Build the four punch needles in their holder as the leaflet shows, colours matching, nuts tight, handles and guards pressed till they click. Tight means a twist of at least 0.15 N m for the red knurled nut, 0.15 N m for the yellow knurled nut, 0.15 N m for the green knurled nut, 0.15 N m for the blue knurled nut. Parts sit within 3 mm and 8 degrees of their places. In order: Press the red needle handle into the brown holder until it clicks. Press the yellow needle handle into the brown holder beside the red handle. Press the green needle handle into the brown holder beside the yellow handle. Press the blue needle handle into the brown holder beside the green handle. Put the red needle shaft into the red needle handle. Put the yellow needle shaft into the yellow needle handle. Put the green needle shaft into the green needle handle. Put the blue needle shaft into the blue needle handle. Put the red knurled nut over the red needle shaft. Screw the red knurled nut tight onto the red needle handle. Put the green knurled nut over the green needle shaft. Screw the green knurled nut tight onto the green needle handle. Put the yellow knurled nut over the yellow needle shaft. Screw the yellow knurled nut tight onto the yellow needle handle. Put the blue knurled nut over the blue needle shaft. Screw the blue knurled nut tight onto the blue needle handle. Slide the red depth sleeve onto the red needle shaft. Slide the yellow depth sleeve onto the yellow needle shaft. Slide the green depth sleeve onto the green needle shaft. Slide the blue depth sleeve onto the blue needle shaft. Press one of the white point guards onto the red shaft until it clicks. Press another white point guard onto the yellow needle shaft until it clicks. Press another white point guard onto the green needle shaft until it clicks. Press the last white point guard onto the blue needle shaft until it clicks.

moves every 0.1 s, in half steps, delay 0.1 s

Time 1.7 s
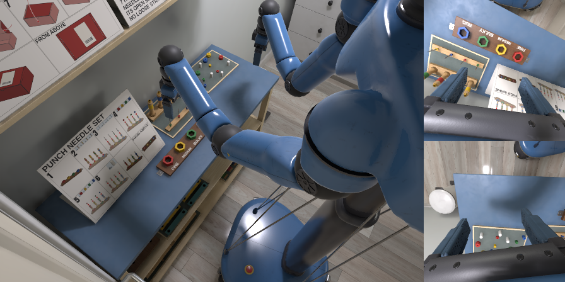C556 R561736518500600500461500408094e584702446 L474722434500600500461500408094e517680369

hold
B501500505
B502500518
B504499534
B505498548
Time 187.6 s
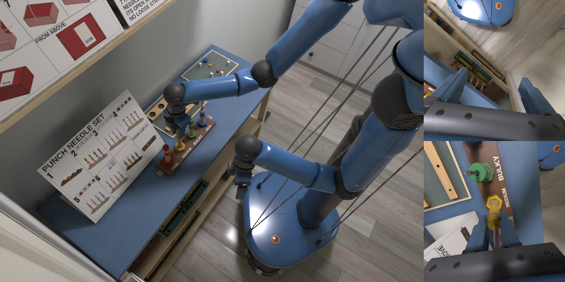C556 R474755427500600500568500426024e552692447 L530743367500600500498500400094e605706350

R502500500500608500500
R500500502500610498500
R502500502500608498500
R502500500502608500500
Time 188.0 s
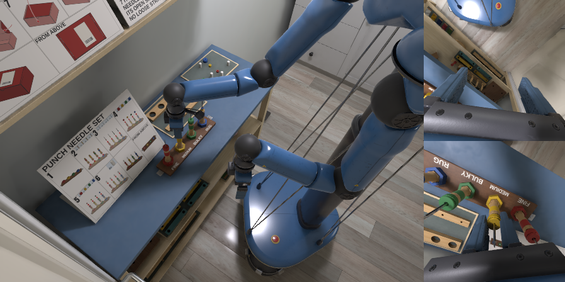C556 R474755427500600500490500400024e552692447 L530743367500600500498500400094e605706350

R502500500502608500500
R502500502500608500500
R502500502500608500500
R500500500500608500500
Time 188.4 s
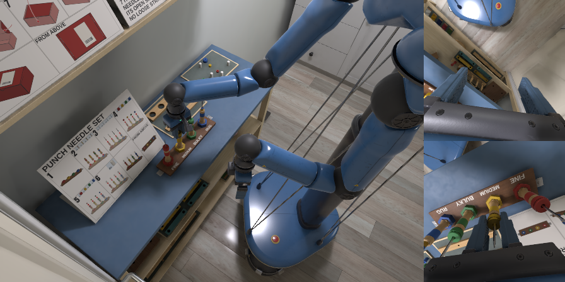C556 R474755427500600500420500440024e552692447 L530743367500600500498500400094e605706350

R500500500500608500500
R502500500500608500500
R502500500500608500500
R500500500500608498500
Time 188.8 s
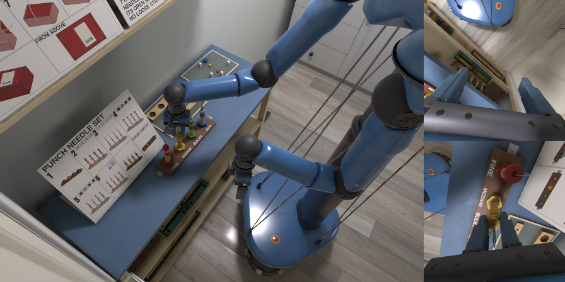C556 R475755427500600500402500520024e552692447 L530743367500600500498500400094e605706350

R500500500500608500500
R502500500500608500500
R500500502500584500500
R500500502500540500500
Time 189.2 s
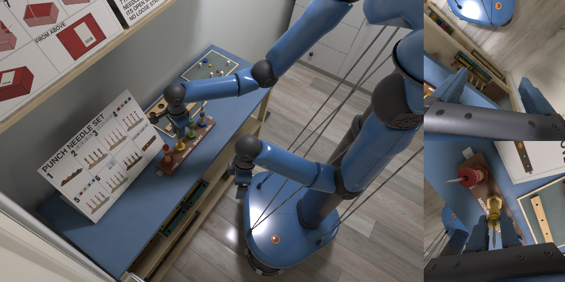C556 R475755427500600500446500584024e552692447 L530743367500600500498500400094e605706350

hold
hold
R500500500500500500510
R500500500500500500507
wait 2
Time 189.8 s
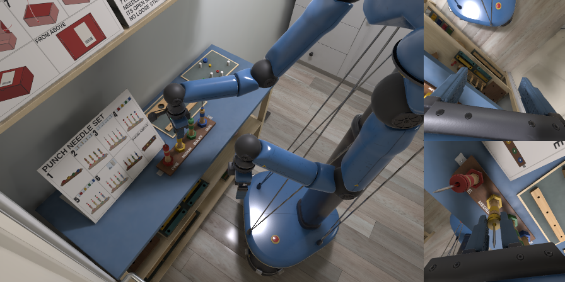C556 R475755427500600500455500589024e552692447 L530743367500600500498500400094e605706350

hold
hold
R502498500500492500500
R502498500500454500500
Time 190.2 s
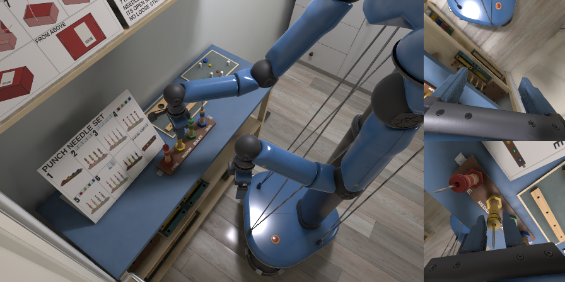C556 R475755427500600500454500589031e552692447 L530743367500600500498500400094e605706350

R500500500500412500500
R500500500500394500500
R500500500500392500500
R500500500500392500500
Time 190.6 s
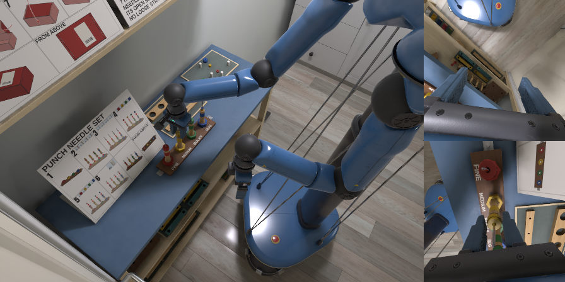C556 R475755427500600500409500542031e552692447 L530743367500600500498500400094e605706350

R500500500500392500500
R500498500500392500500
R500498500500392500500
R500500500500392500500
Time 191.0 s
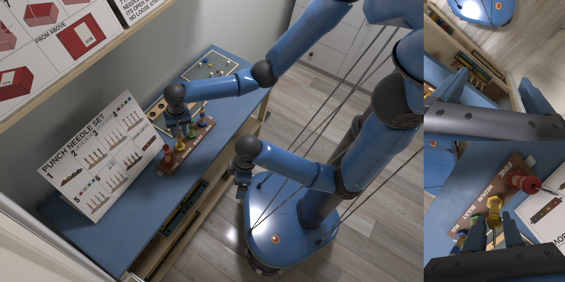C556 R474755427500600500408500461031e552692447 L530743367500600500498500400094e605706350

R500500500500392500500
R502500500500392500500
R502500500500392500500
R500500500500392500500
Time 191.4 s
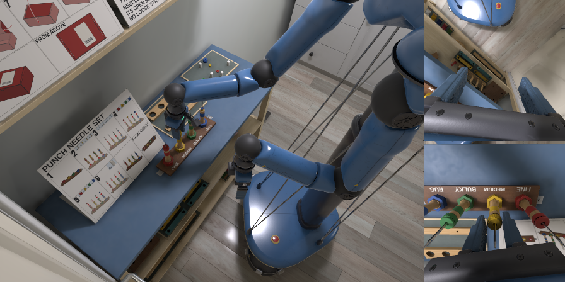C556 R475755427500600500468500405031e552692447 L530743367500600500498500400094e605706350

R500498500500392500500
R500498500500392500500
R500500500500394500500
R500500500500392500500
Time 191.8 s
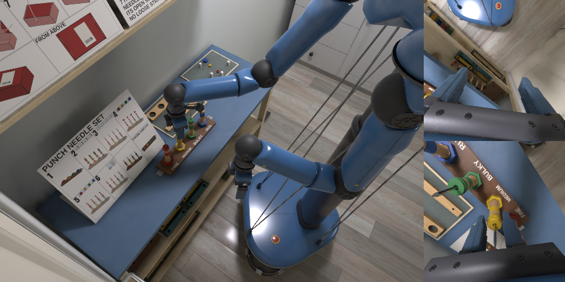C556 R475755427500600500548500412031e552692447 L530743367500600500498500400094e605706350

R500500500500392500500
R500500500502392500500
R500498500502392500500
R500498500500392500500
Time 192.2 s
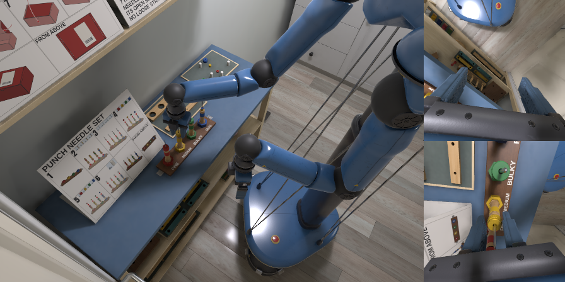C556 R474755427500600500597500477031e552692447 L530743367500600500498500400094e605706350

R500500500500392500500
R502500500500392500500
R502500500500392500500
R500500500500392500500
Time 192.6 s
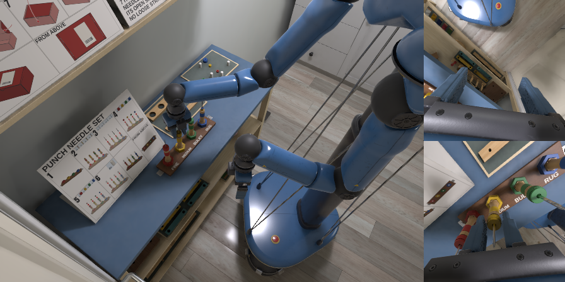C556 R475755427500600500582500557031e552692447 L530743367500600500498500400094e605706350

R500498500500392500500
R500498500500392500500
R500500500500400500500
R500500500500438500500
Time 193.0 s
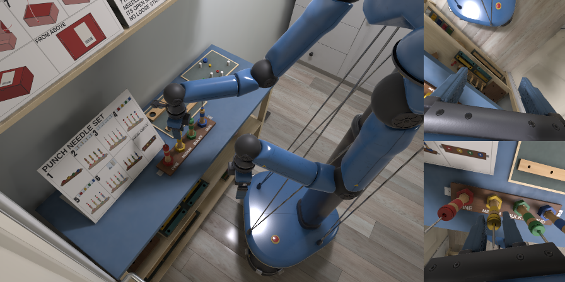C556 R475755427500600500514500599031e552692447 L530743367500600500498500400094e605706350

hold
hold
R500500500500500500481
hold
hold
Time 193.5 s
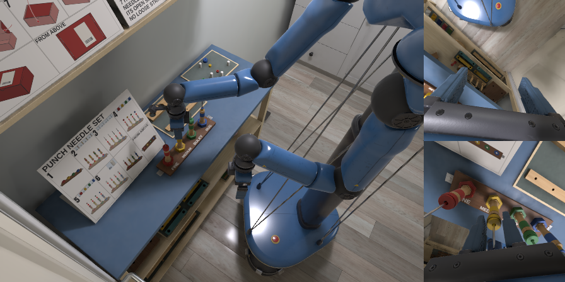C556 R474755427500600500495500600031e552692447 L530743367500600500498500400094e605706350

hold
hold
hold
R502498500500508500500
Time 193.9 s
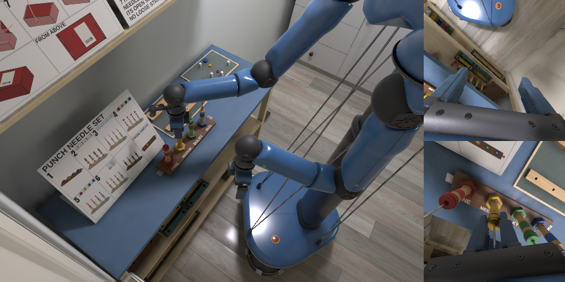C556 R474755427500600500495500600022e552692447 L530743367500600500498500400094e605706350

R502498500500546500500
R502498500500588500500
R502498500500606500500
R500498500500608500500
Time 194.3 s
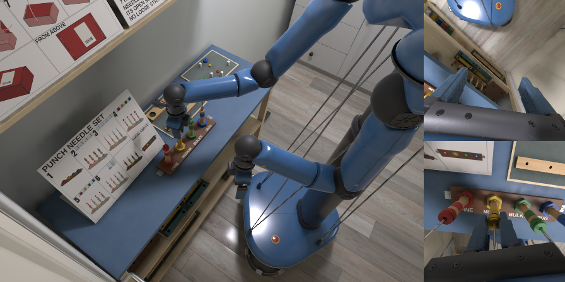C556 R474755427500600500540500592022e552692447 L530743367500600500498500400094e605706350

R500498500500608500500
R502498500500608500500
R500498500500608500500
R500498500500608500500
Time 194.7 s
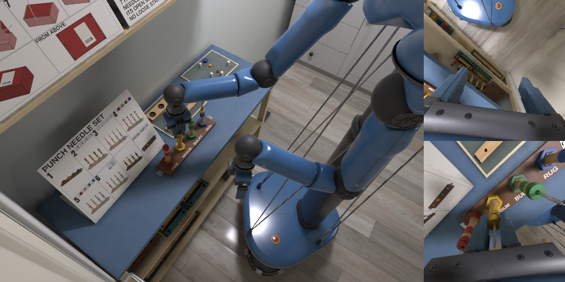C556 R475755427500600500595500532022e552692447 L530743367500600500498500400094e605706350

R502498500500608500500
R502498500500608500500
R500498500500608500500
R500498500500608500500
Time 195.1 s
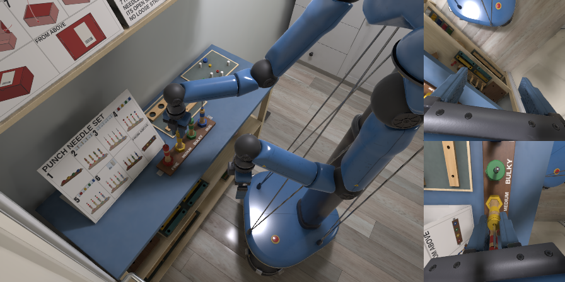C556 R475755427500600500587500451022e552692447 L530743367500600500498500400094e605706350

R500498500502608500500
R500498502502608500500
R500498502500608500500
R500498500500608500500
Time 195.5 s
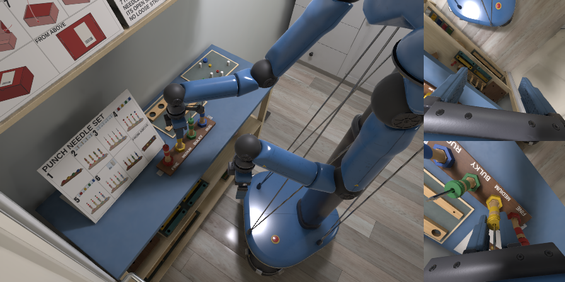C556 R475755427500600500522500402022e552692447 L530743367500600500498500400094e605706350

R500498500500610500500
R500498502500608500500
R502498502500608500500
R500498502502608500500
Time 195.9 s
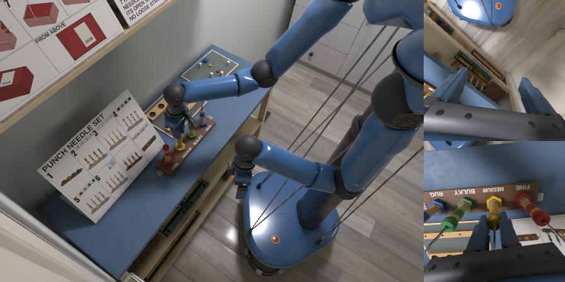C556 R475755427500600499442500418022e552692447 L530743367500600500498500400094e605706350

R500498500502608498500
R502498502500608500500
R502498502500608500500
R500498502500608500500
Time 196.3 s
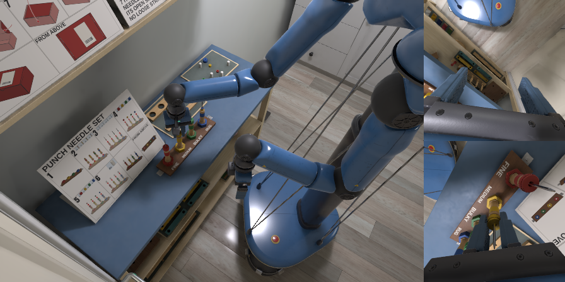C556 R475755427500600500401500488022e552692447 L530743367500600500498500400094e605706350

R502498500500608500500
R502498502500610500500
R500498502500608500500
R502498502500600500500
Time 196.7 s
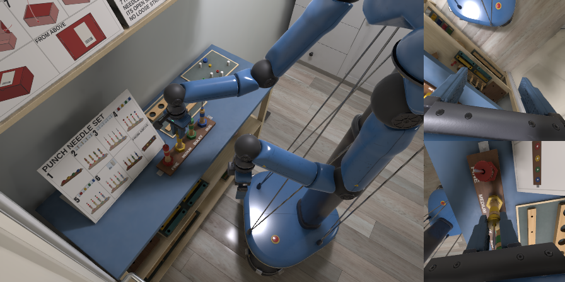C556 R474756427500600500425500566022e552692447 L530743367500600500498500400094e605706350

R502498500500562500500
hold
hold
R502498502500500500500
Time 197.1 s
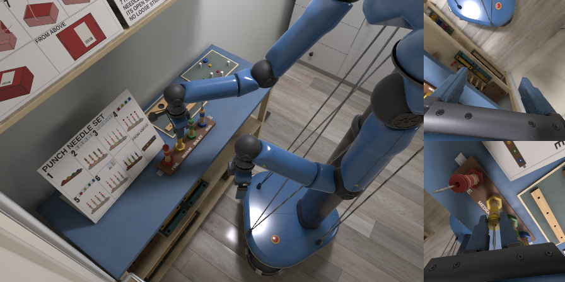C556 R474756427500600500455500589022e552692447 L530743367500600500498500400094e605706350

R502498502500500500510
R502498502500500500508
hold
hold
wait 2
